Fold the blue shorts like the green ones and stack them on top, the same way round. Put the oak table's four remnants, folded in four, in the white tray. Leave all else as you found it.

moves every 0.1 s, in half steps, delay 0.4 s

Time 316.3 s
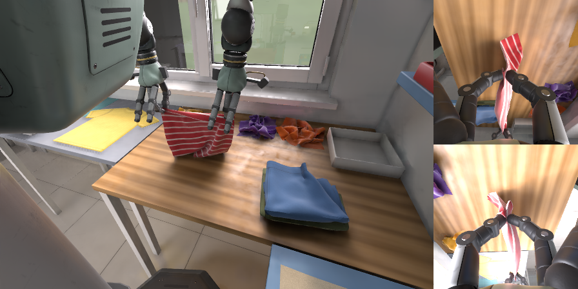C535 R505565386490599503464499407000t500492644i523603629m500509646r477602629e574466355 L451565405510599496536500593000t500508644i523398629m500491646r477397629e378464405

R491458486492500503500 L490458487
R496476493 L494478494
L496492499
hold
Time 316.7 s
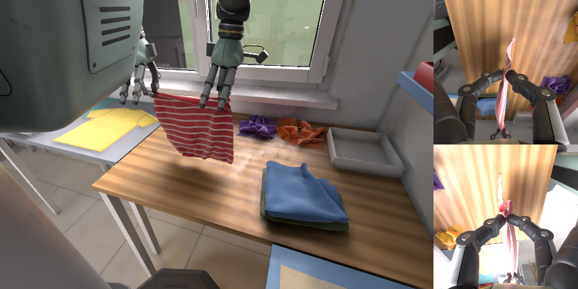C535 R502549381486599494465490407000t500492644i523603629m500509646r477602629e574457353 L447549401510599496536500593000t500508644i523398629m500491646r477397629e371453403

hold
hold
hold
hold
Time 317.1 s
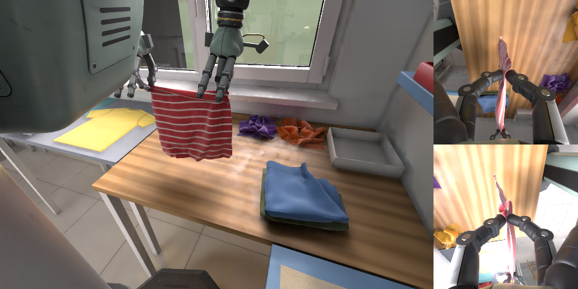C535 R501545380485599491465487407000t500492644i523603629m500509646r477602629e574455352 L446545400510599496536500593000t500508644i523398629m500491646r477397629e370450402

hold
hold
hold
hold
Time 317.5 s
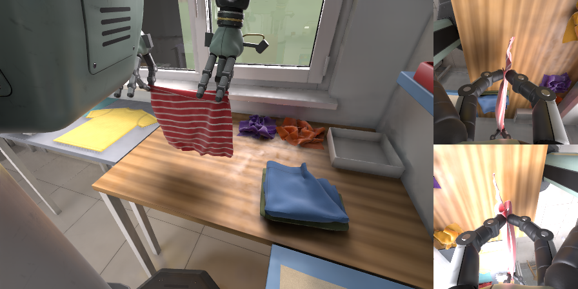C535 R501545380485599491465486407000t500492644i523603629m500509646r477602629e574455352 L446545400510599496536500593000t500508644i523398629m500491646r477397629e369450402

hold
hold
hold
hold
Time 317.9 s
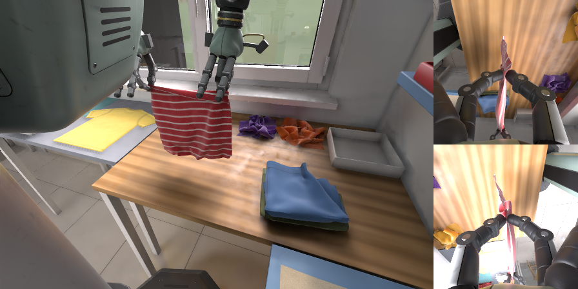C535 R501545380485599491465486407000t500492644i523603629m500509646r477602629e574455352 L446545400510599496536500593000t500508644i523398629m500491646r477397629e370450402

hold
hold
hold
hold
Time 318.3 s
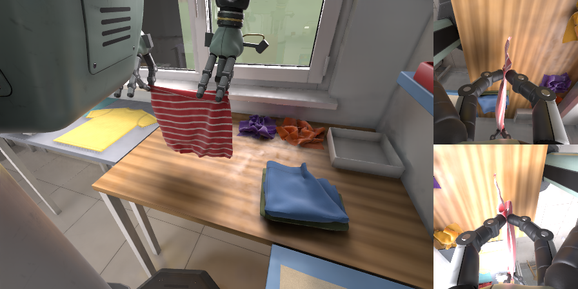C535 R501545380485599491465486407000t500492644i523603629m500509646r477602629e574455352 L446545400510599496536500593000t500508644i523398629m500491646r477397629e370450402

hold
hold
hold
hold
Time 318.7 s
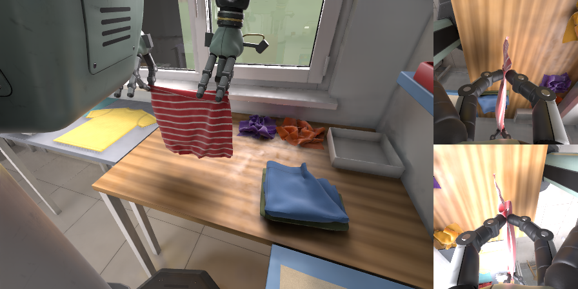C535 R501545380485599491465486407000t500492644i523603629m500509646r477602629e574455352 L446545400510599496536500593000t500508644i523398629m500491646r477397629e370450402

hold
hold
hold
hold
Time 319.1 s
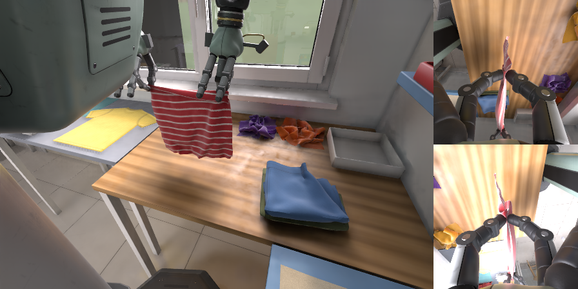C535 R501545380485599491465486407000t500492644i523603629m500509646r477602629e574455352 L446545400510599496536500593000t500508644i523398629m500491646r477397629e370450402

hold
hold
hold
hold
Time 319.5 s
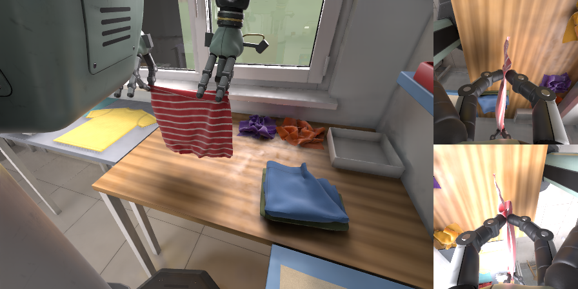C535 R501545380485599491465486407000t500492644i523603629m500509646r477602629e574455352 L446545400510599496536500593000t500508644i523398629m500491646r477397629e370450402

hold
hold
hold
hold
hold
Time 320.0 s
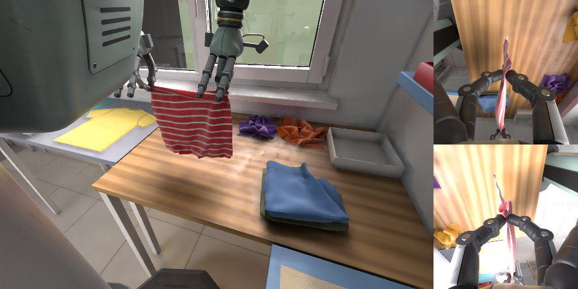C535 R501545380485599491465486407000t500492644i523603629m500509646r477602629e574455352 L446545400510599496536500593000t500508644i523398629m500491646r477397629e370450402

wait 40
R497510494 L496504496
R496524493 L496510493
R496538493 L496518493
R497546494 L497524494
R499546496 L496528496
R500542500 L497530500501500499500
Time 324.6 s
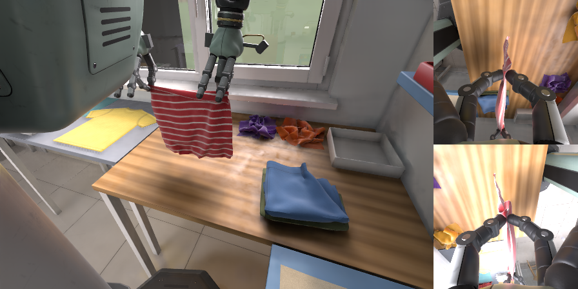C535 R501546379485599491465486407000t500492644i523603629m500509646r477602629e574456353 L446545400510599496536500593000t500508644i523398629m500491646r477397629e369450402

R506538514504500499500 L504528516504500499500
R511532531508500497500 L510528535504500499500
R520530548510500496500 L518530552506500497500
R523528559510500496500e492504514 L523532562506500497500
